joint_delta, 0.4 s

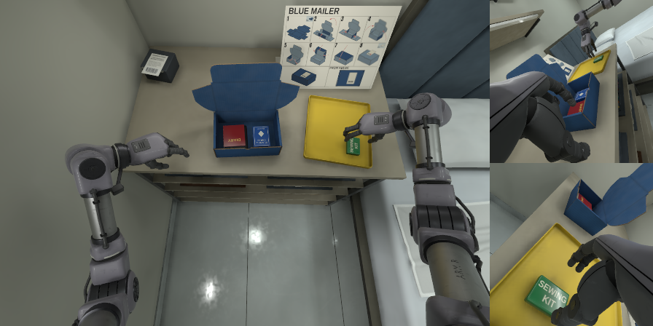R joints 27 38 67 71 -90 -84, 516 -481 875, 9 -3 -100, 32 95 0, 71, tips 15 4 124, 24 89 125, 5 90 125, -11 40 66, -27 38 60. L joints 15 15 113 66 -92 -45, 491 166 974, 11 -32 -94, -32 89 -34, 40, tips 15 -9 124, 24 -84 126, 5 -43 74, -11 -40 66, -27 -38 59. Torso joints 489. Base. Head -9 69. Camera 215 -8 1576, 36 -5 -93, -15 -99 0

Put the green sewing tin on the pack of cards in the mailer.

R501507488507505488501t500500500i500500500m500500500r500500500l500500500 L500499500499499500501t500500500i500500500m500500500r500500499l500500500 B500500500 E501500
